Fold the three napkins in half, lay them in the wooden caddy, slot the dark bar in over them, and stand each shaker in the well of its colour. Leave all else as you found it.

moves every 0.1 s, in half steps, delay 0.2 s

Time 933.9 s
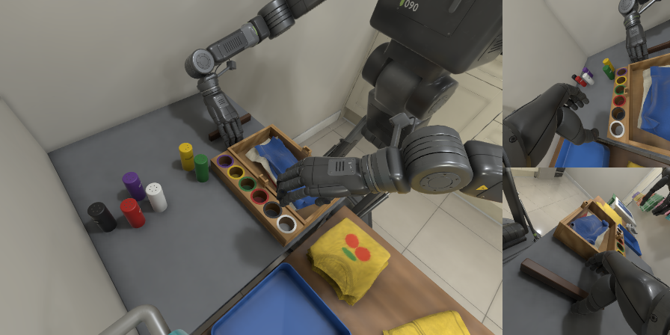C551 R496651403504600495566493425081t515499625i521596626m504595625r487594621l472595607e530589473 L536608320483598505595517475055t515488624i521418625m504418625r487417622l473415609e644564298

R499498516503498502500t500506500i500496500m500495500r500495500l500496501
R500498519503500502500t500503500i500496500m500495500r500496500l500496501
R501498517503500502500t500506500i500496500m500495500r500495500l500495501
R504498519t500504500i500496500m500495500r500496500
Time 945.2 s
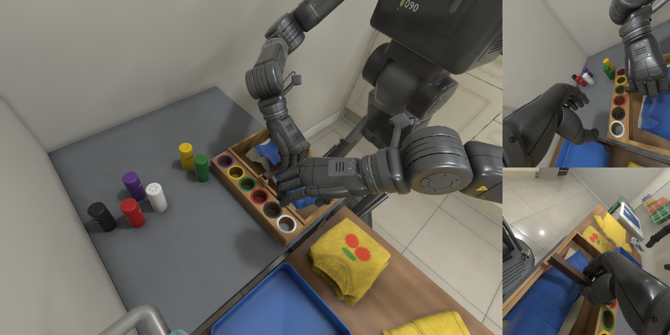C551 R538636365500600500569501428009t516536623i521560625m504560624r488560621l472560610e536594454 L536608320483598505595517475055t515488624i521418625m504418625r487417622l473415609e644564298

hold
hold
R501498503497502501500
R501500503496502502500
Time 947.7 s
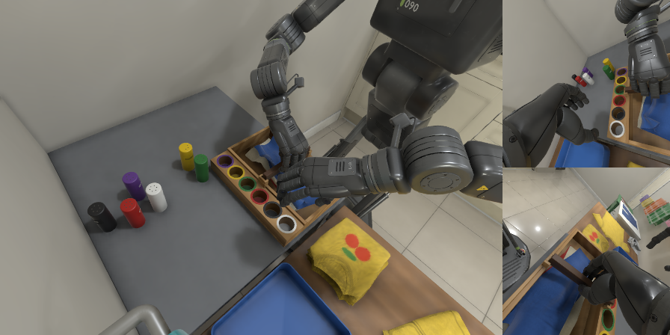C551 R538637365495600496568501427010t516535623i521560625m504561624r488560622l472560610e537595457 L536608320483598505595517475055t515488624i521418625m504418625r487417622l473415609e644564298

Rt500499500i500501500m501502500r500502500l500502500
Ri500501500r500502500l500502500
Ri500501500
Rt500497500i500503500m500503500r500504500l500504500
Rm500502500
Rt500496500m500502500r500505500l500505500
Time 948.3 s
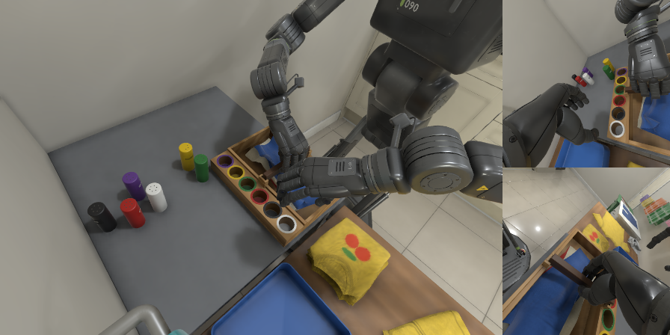C551 R538637365495600497568501427014t516533624i522562625m505563624r488562621l472562610e537595457 L536608320483598505595517475055t515488624i521418625m504418625r487417622l473415609e644564298

Rt500496500i500502500m500502500l500506500
Rm499502501
Rt500498501i499502501
Rt500496501i499504501m500504501r500503500l500503500
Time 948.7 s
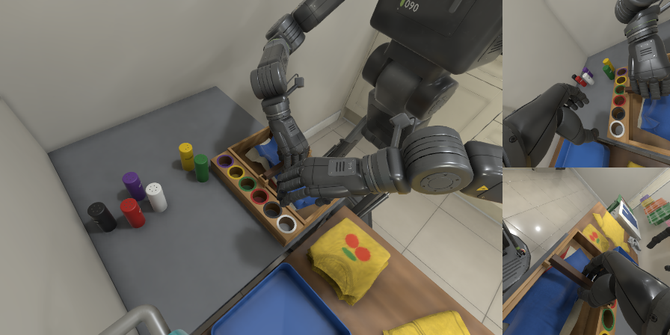C551 R538637365496600497568501427022t515528624i522565625m505566624r488567621l472569610e537595457 L536608320483598505595517475055t515488624i521418625m504418625r487417622l473415609e644564298

R501496503i500504500
Rt500497500m500503500
hold
Rr500501500
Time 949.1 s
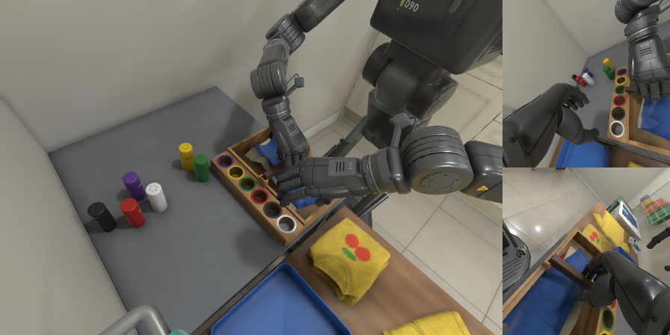C551 R538637365496600497568501427030t515525625i521569625m504570625r488570621l472572610e537595457 L536608320483598505595517475055t515488624i521418625m504418625r487417622l473415609e644564298

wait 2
R501486503500502500500t500498500i500502500m500502500r500502500l500502500
R501474503t500497500i500503500m500503500r500503500l500503500
R499464502498504499500t500496500i500503500m500503500l500504500
R499464502500506500500m500502500r500502500
R496468502500510500500t500497500i500502500m500502500r500502500l500502500
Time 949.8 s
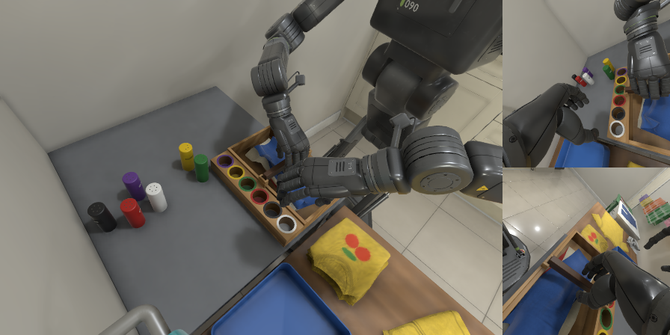C551 R538635365495600497568501427034t515522624i521572625m504572625r488573621l473574610e536595457 L536608320483598505595517475055t515488624i521418625m504418625r487417622l473415609e644564298

R493476503501510498500i500502500m500502500r500502500l500502500
R486482503501514498500t500498500i500502500m500502500r500502500
R482484503501516498500t500498500i500502500m500502500r500502500l500502500
R473484502501520498500t500498500m500502500
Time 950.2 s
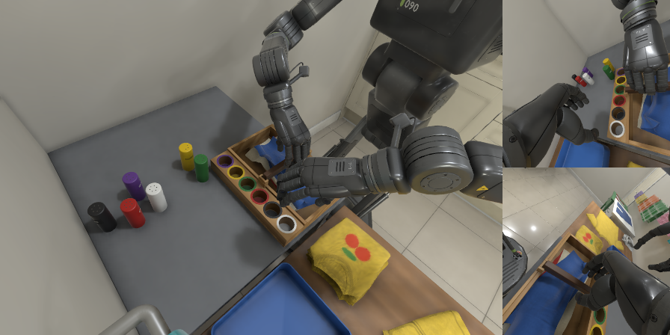C551 R537629365496600497564500423041t515519624i521575625m504575625r487575621l473577610e535594458 L536608320483598505595517475055t515488624i521418625m504418625r487417622l473415609e644564298

R464484501502524497500t500498500i500502500m500502500r500502500l500502500
R454486501502528497500
R450488501502530497500t500498500i500502500m500502500r500502500l500502500
R444490502499532497500m500501500
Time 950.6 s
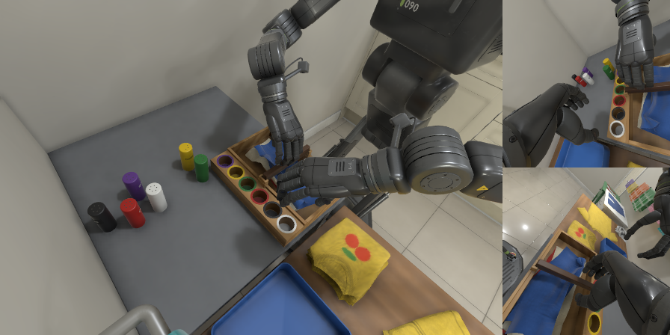C551 R532626365497600499552500415045t515517624i521577625m504577625r487577621l473579610e534593458 L536608320483598505595517475055t515488624i521418625m504418625r487417622l473415609e644564298

R442492501499532497500t500498500i500502500m500501500r500502500l500502500
R442494501500532500500r500501500
R443496499500532500500m500502500r500501500
R446498499500532500500
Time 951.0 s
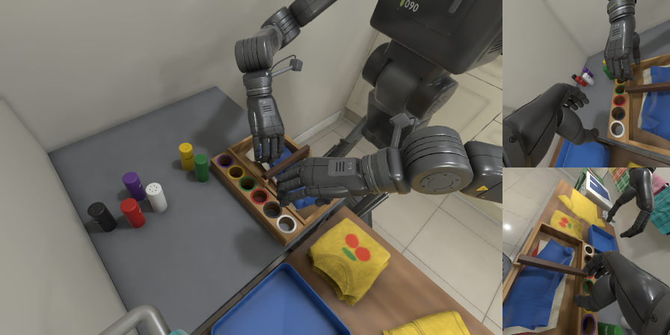C551 R521624365500600500533500406049t515515624i521579625m504579625r487579621l473582610e532591459 L536608320483598505595517475055t515488624i521418625m504418625r487417622l473415609e644564298

R448498500500530500500t500498500i500501500r500502500l500501500
R449500498500530500500
R449500498499530502500i500502500m500501500l500502500
R450502497499528502500
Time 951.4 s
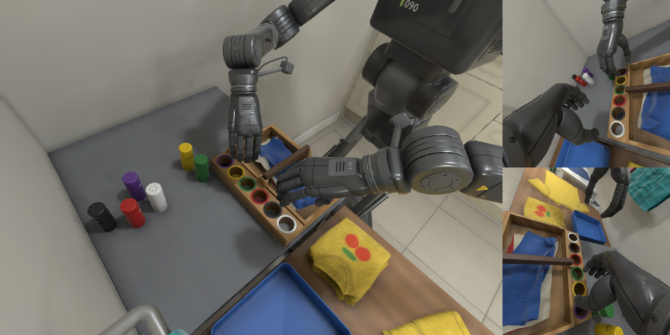C551 R510624364500600500512500401051t515514624i521580625m504581625r487581621l473583610e531590459 L536608320483598505595517475055t515488624i521418625m504418625r487417622l473415609e644564298

R452502498499528502500m500501500r500501500
R452502498500526500500
R453502499500526500500
R456502498499524502500
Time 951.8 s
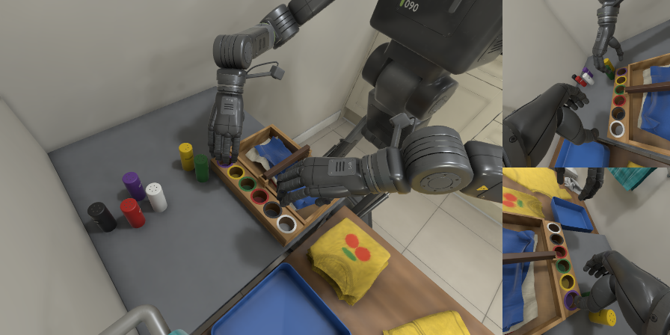C551 R500625363500600500491500400054t515512624i521582625m504581625r487582621l473585610e531589457 L536608320483598505595517475055t515488624i521418625m504418625r487417622l473415609e644564298

R461504499499522502500t500499500m500501500
R462504500500520500500
R464504501500520500500
R469506499500518500500
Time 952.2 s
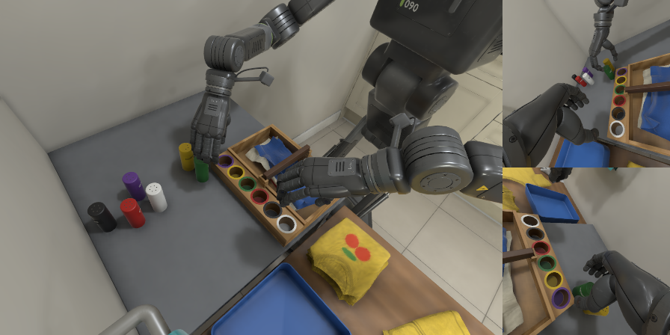C551 R491626362500600500475500403054t515512624i521582625m504582625r487582621l473585610e530588454 L536608320483598505595517475055t515488624i521418625m504418625r487417622l473415609e644564298

R472510499499516502500
R477514499499512502500
R479514503502510501500
R489508502500506500500
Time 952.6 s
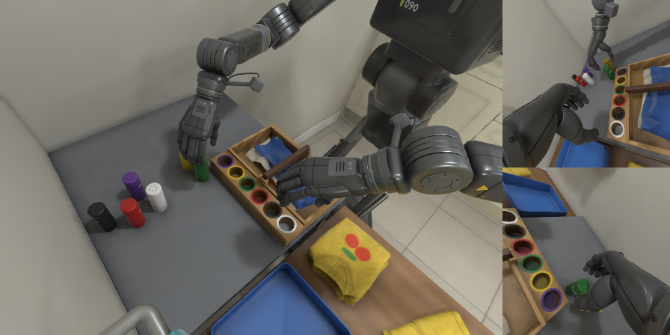C551 R484628362500600500463500407055t514512624i521582625m504582625r487583621l473585610e530587452 L536608320483598505595517475055t515488624i521418625m504418625r487417622l473415609e644564298

hold
hold
hold
hold
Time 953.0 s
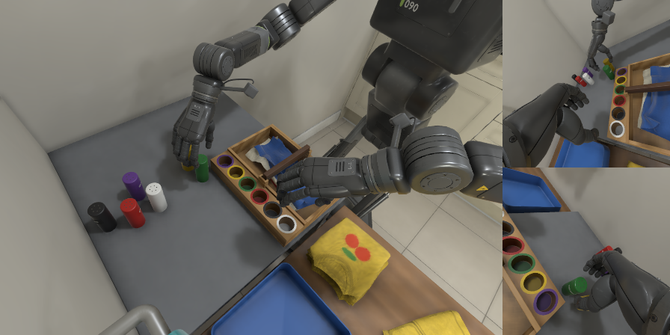C551 R481630362500600500459500409055t514512624i521582625m504582625r487583621l473585610e530586450 L536608320483598505595517475055t515488624i521418625m504418625r487417622l473415609e644564298

R501502503
R501506503t501501500i499499500r500499500l500499500
R501512503m500499500
R501516503
R501518503t500505500i500498500m500498500r500499500l500499500
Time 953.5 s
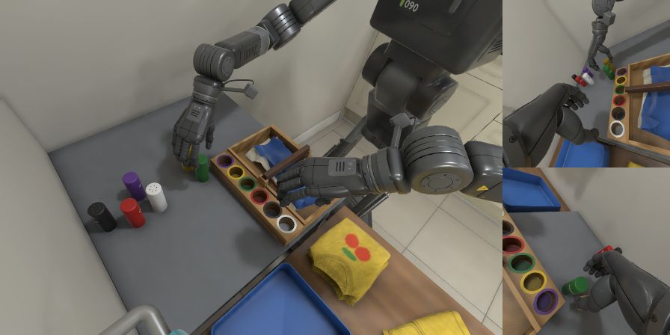C551 R481631362500600500459500409055t515512624i521581625m504582625r487582621l473584610e530587450 L536608320483598505595517475055t515488624i521418625m504418625r487417622l473415609e644564298

R501520503t500502500i500499500m500498500r500498500
R501520503t500504500i500498500r500499500
R501518503t500499500i501500500r500499500
R501514503m500499500l500499500
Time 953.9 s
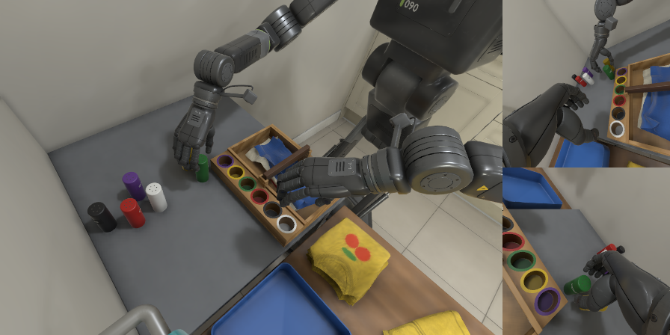C551 R481634362500600500459500409050t515515624i521580625m504581625r487581621l473583610e531587450 L536608320483598505595517475055t515488624i521418625m504418625r487417622l473415609e644564298

R501510503
hold
hold
Ri499500500
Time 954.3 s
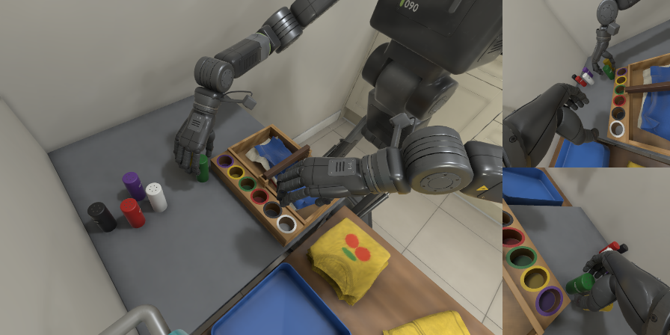C551 R481638362500600500459500409050t515514624i522580625m504580625r487580621l473582610e532588449 L536608320483598505595517475055t515488624i521418625m504418625r487417622l473415609e644564298

Rt500501500i499499500r500497500l500497500
Rt500506500i500497500m500498500
Rt500502500i500498500r500498500l500500499
Rt500503500i500498500r500499500l500499500
Rt500508499i500495500m500497500
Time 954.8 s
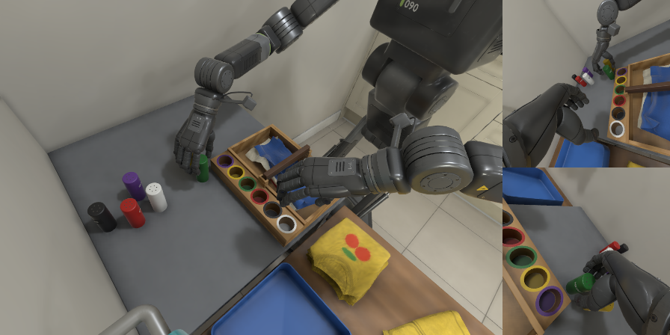C551 R481638362500600500459500409046t515517624i521578625m504578625r487578621l473579610e532588449 L536608320483598505595517475055t515488624i521418625m504418625r487417622l473415609e644564298

Rt500502500i500499500m500499500
Rt500505499i500497499m500497499r500497500l499497500
Rt500498500i500499500m500498500
Ri500499500m500499500r500495500l500497500
Rt500502500i500499500l500497500
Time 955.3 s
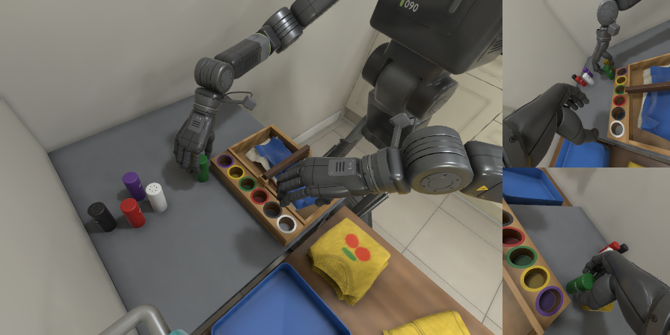C551 R481638362500600500459500409037t515523624i521574625m504575625r487576621l472577610e532588449 L536608320483598505595517475055t515488624i521418625m504418625r487417622l473415609e644564298

Rt500500501i500499500m500498500r500499500l500499500
Rt500502500m500499500r500499500l500499500
Rt500507499i500496500m500497500
Rt500501500i500501500m500499500
Rt500504500i500499500m500499500r500496500l500496500
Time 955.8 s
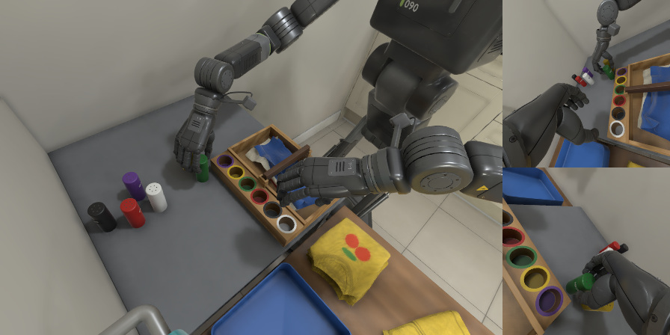C551 R481638362500600500459500409035t515523624i521573625m504573625r487572621l472574610e532588449 L536608320483598505595517475055t515488624i521418625m504418625r487417622l473415609e644564298

Rt500508498i500496499m500498499
hold
Rt500505499i500497500
Rt501505499i500496500
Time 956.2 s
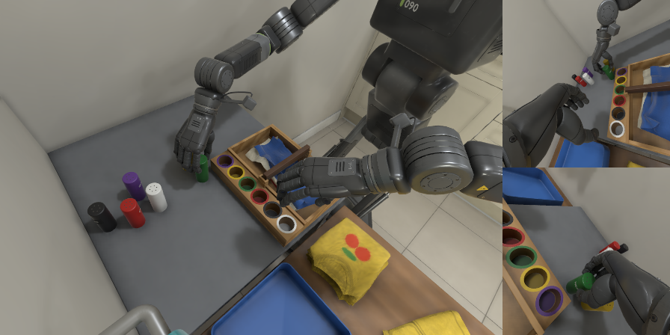C551 R481638362500600500459500409030t515526624i521572625m504572625r487568621l472571610e532588449 L536608320483598505595517475055t515488624i521418625m504418625r487417622l473415609e644564298

Rt501506499m500497500
Rt501508498i500495499m500496499r500499500l500498500
hold
Rt500509498i499494499r500499500
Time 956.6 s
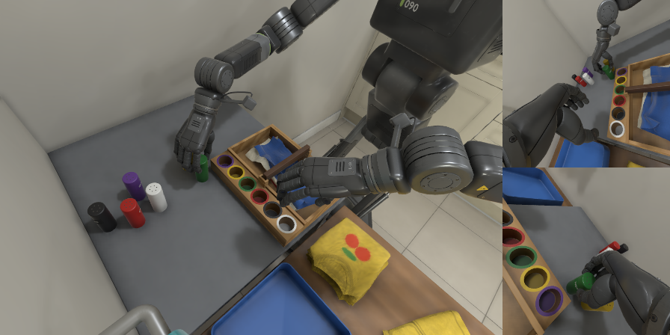C551 R481638362500600500459500409030t515526624i521571625m504572625r488568621l472570610e532588449 L536608320483598505595517475055t515488624i521418625m504418625r487417622l473415609e644564298

Rm501496499
R502492501
R502484501t501510498i500494499
R500476500
R499472502
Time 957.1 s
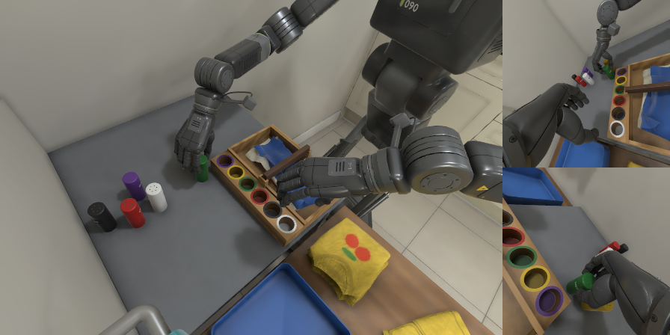C551 R481638362500600500459500409030t515526624i521571625m504572625r488567621l473569610e532588449 L536608320483598505595517475055t515488624i521418625m504418625r487417622l473415609e644564298

R502470501
R503468502t501511497m500495499
R508468498t501512497i499493498
R512470496r500499500l500499500
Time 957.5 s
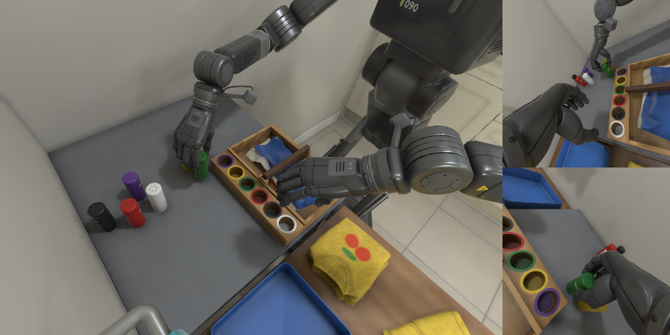C551 R481633361500600500459500409029t515527624i521571625m504572625r488567621l473569610e531587450 L536608320483598505595517475055t515488624i521418625m504418625r487417622l473415609e644564298

R524470489500502500500e496494500
R532472487
R537478486500502500500
R540486485500504500500
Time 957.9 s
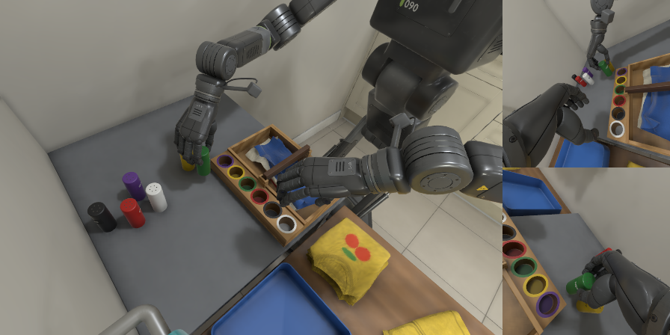C551 R483628360500600500458500409029t515527624i521571625m504571625r488566621l473568610e530586450 L536608320483598505595517475055t515488624i521418625m504418625r487417622l473415609e644564298

R543492485
R544494488500502500500
R543496489500502500500
R544496490500504500500
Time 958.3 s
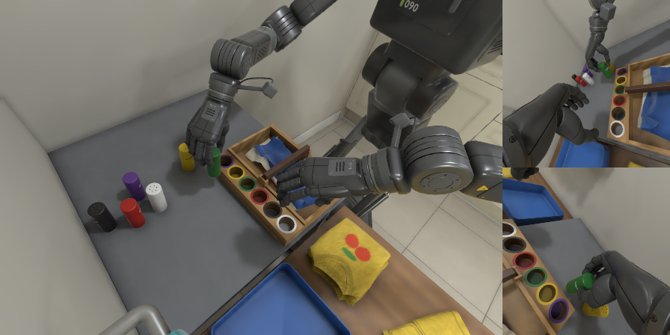C551 R491625356500600500456500410029t515527624i521571625m504571625r488566621l473568610e532588449 L536608320483598505595517475055t515488624i521418625m504418625r487417622l473415609e644564298

R544496490
R544496490500502500500
R541496491500502500500
R538498493500504500500
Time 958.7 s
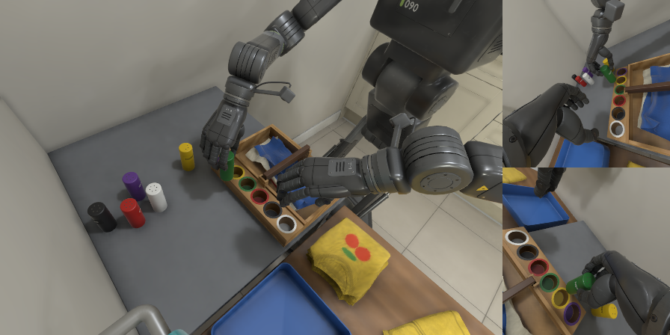C551 R499624354500600500454500411029t515527624i521571625m504571625r488566621l473568610e534590449 L536608320483598505595517475055t515488624i521418625m504418625r487417622l473415609e644564298

R534500495
R529500495498502499500
R525504495500502500500
R524508496500502500500
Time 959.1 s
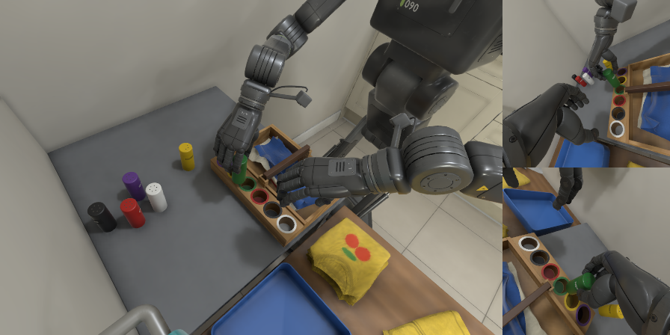C551 R507625352500600501453500412029t515527624i521571625m504571625r488566621l473568610e537593448 L536608320483598505595517475055t515488624i521418625m504418625r487417622l473415609e644564298

R520508499500502500500
R514506500
R509502501
hold
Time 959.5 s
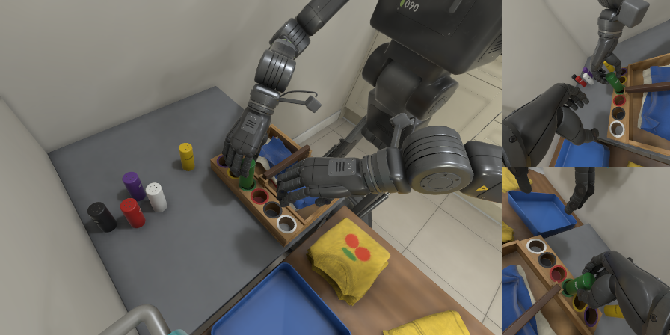C551 R512626351500600500451500413029t515527624i521571625m504571625r488566621l473568610e539595447 L536608320483598505595517475055t515488624i521418625m504418625r487417622l473415609e644564298

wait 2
R499498502
hold
R499500502
hold
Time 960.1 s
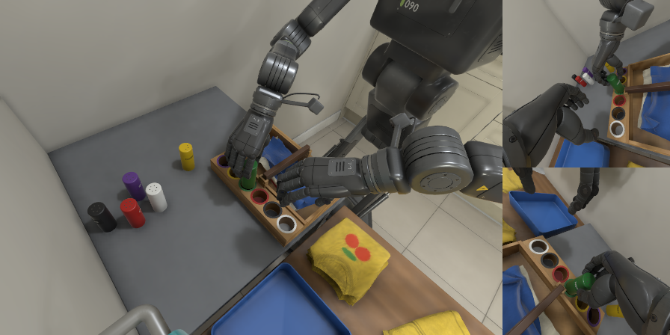C551 R513627350500600500451500413029t515527624i521571625m504571625r488566621l473568610e540595447 L536608320483598505595517475055t515488624i521418625m504418625r487417622l473415609e644564298

R501504503
R501506503
R501510503
R501508503
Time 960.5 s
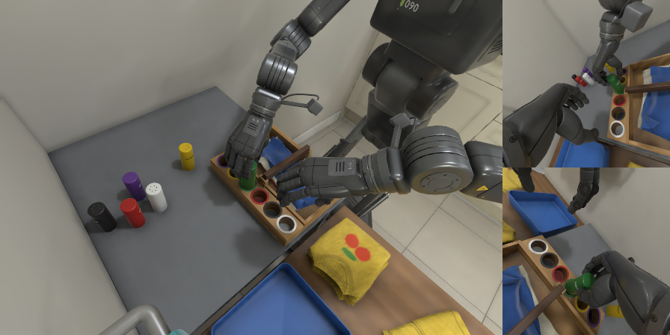C551 R512627350500600500451500413029t515527624i521571625m504571625r488566621l473568610e540595447 L536608320483598505595517475055t515488624i521418625m504418625r487417622l473415609e644564298

hold
R502500504
hold
R501498503
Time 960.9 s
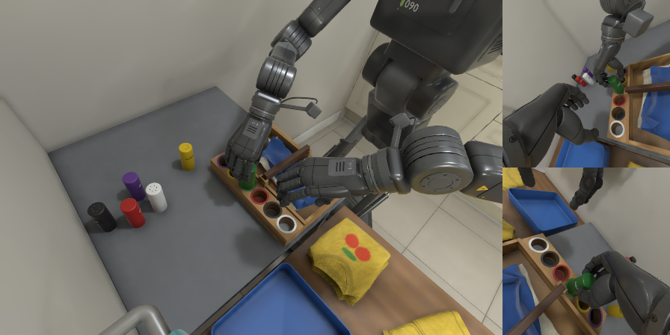C551 R512629350500600500451500413029t515527624i521571625m504571625r488566621l473568610e540596447 L536608320483598505595517475055t515488624i521418625m504418625r487417622l473415609e644564298

hold
R501500503
R501504503
R501510503
R501512503
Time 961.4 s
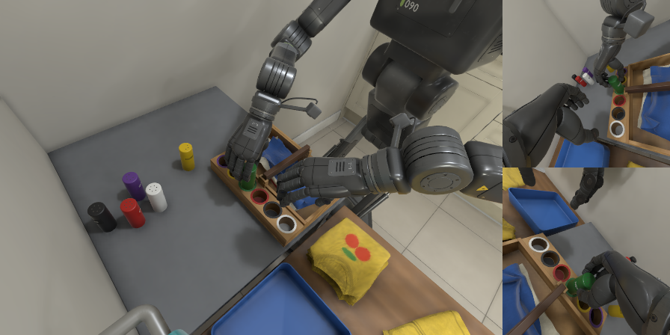C551 R513630350500600500451500413029t515527624i521571625m504571625r488566621l473568610e540596447 L536608320483598505595517475055t515488624i521418625m504418625r487417622l473415609e644564298

R502512501
R501514503
R501512503
R501512503
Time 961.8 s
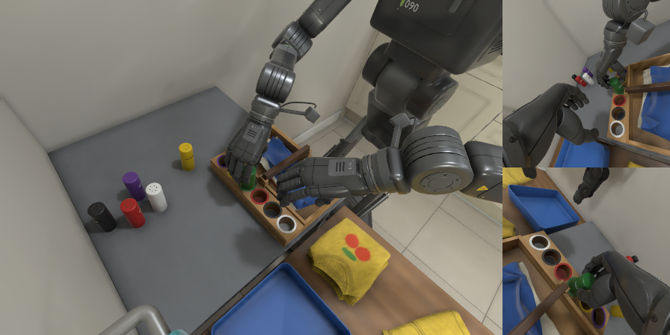C551 R513633350500600500451500413029t515527624i521571625m504571625r488566621l473568610e541596448 L536608320483598505595517475055t515488624i521418625m504418625r487417622l473415609e644564298

R501508503
R501508503
R501504503
hold
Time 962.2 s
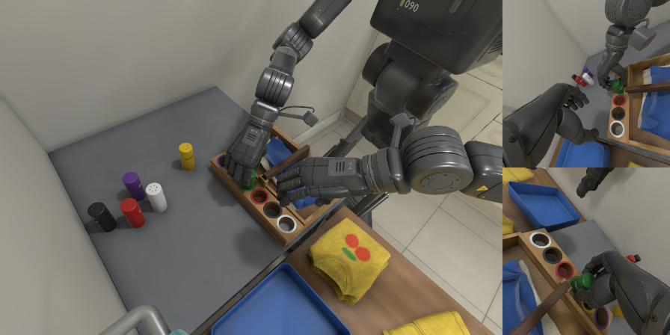C551 R512635350500600500451500413029t515527624i521571625m504571625r488566621l473568610e542597448 L536608320483598505595517475055t515488624i521418625m504418625r487417622l473415609e644564298

hold
Rt500506499i500496499m500497499
Rt501500500i500500501m500499500
R501498503t500499500i500501500m500501500r500501500l500501500
Rt500499500i500502500m500502500r500502500l500502500
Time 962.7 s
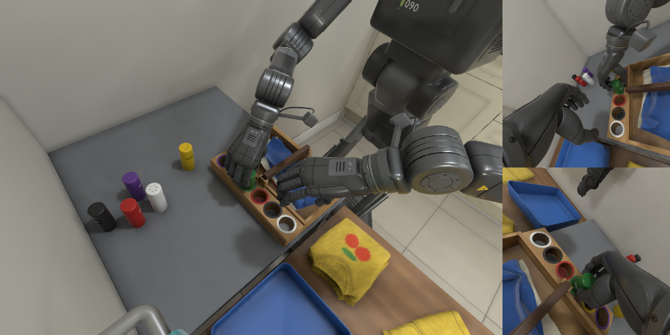C551 R512636350500600500451500413030t515526624i521571625m504571625r488566621l473568610e542597448 L536608320483598505595517475055t515488624i521418625m504418625r487417622l473415609e644564298

Rt500498500i500502500m500503500r500503500l500503500
Rt500498500i500503500m500503500r500504500l500504500
Rt500497500
Rt500496500i500501500r500507500l500507500
Rt500496500
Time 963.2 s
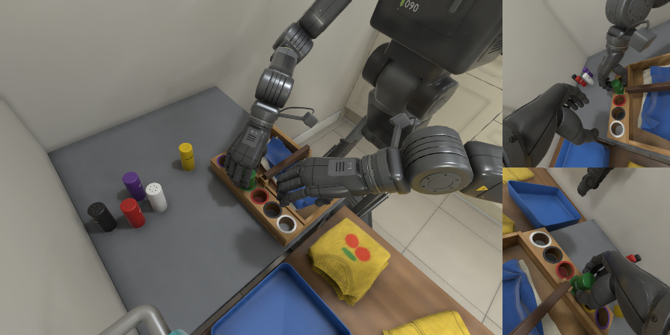C551 R512636350500600500451500413036t515523624i521574625m504575625r488570621l473572610e542597448 L536608320483598505595517475055t515488624i521418625m504418625r487417622l473415609e644564298

hold
Rt500496500i500503500m500502500r500504500l500504500
hold
hold
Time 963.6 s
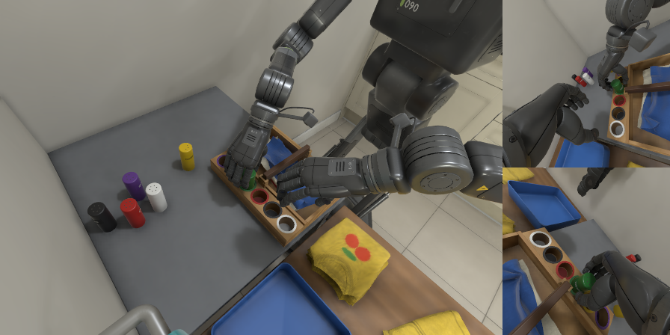C551 R512636350500600500451500413041t515519624i521575625m504576625r487576621l473578610e542597448 L536608320483598505595517475055t515488624i521418625m504418625r487417622l473415609e644564298

hold
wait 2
R501486503t500499500m500501500
R501476503t500498500i500501500r500501500
R501468503
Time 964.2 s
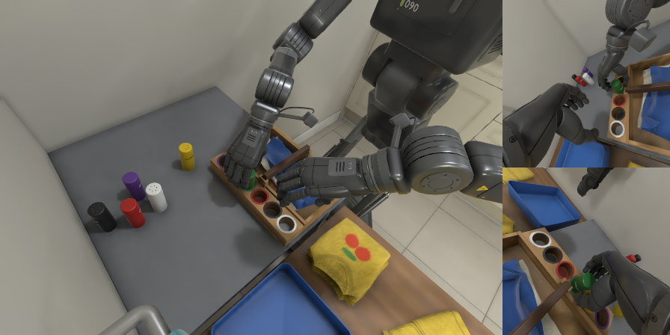C551 R512636350500600500451500413046t515516624i521578625m504577625r487578621l473581610e542597448 L536608320483598505595517475055t515488624i521418625m504418625r487417622l473415609e644564298

R502468501t500498500i500502500m500502500r500502500l500502500
R499466502
R494468506500502500500t500498500i500502500m500502500r500502500l500502500
R480470513
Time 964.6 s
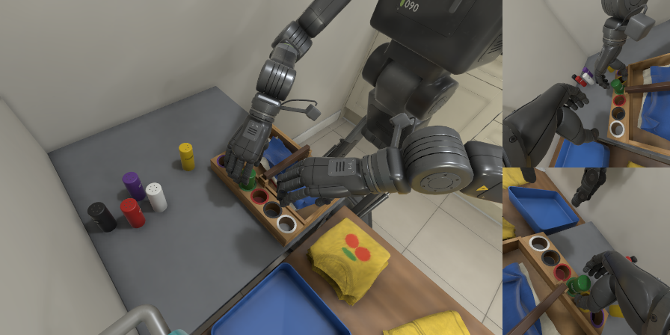C551 R513630350500600500451500413049t515514624i521579625m504579625r487580621l473582610e541596448 L536608320483598505595517475055t515488624i521418625m504418625r487417622l473415609e644564298

R465476521500502500500t500498500m500502500r500502500l500501500
R454484528500504500500i500501500
R453490529i500501500l500501500
R450496530
